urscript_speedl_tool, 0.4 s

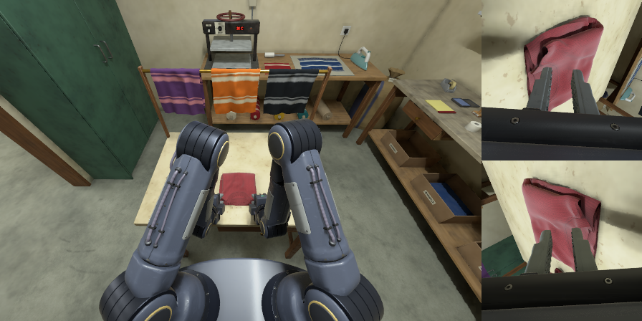R 60 720 379, -20 63 75, -1 77 -64, 22. L -89 720 381, 21 63 74, 1 -76 65, 22. Base. Head 0 50. Camera 1601, 0 77 64, 100 0 0

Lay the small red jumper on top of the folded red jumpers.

speedl(in_tool([0.003, -0.007, 0.003, -0.04, 0.00, 0.01]), a=5) # right
rq_move(204) # right
speedl(in_tool([0.004, 0.007, 0.003, 0.03, -0.01, -0.02]), a=5) # left
rq_move(203) # left
set_base([0.000, 0.000, 0.000])
set_head([0.00, 0.00])
